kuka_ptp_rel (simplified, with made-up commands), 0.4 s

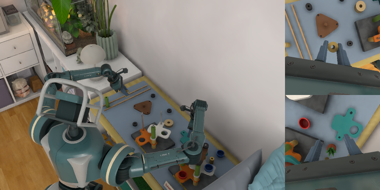R joints 88 48 -88 69 -82 89 -80, 550 -326 140, -4 15 -99, 98 19 -1, 59. L joints 94 39 -94 83 -80 60 -12, 594 134 189, 29 -40 -87, -81 -59 0, 24. Torso joints 321. Base. Camera -539 -740 1480, 61 41 -68, 53 -85 -3

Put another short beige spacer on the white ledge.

R: PTP_REL {A1 -1.17, A2 -0.49, A3 -3.20, A4 -10.13, A5 -7.75, A6 -3.06, A7 -7.17}
L: PTP_REL {A1 4.38, A2 -9.68, A3 -0.89, A4 2.05, A5 -2.50, A6 0.29, A7 13.40}
L: GRIP(19.6)
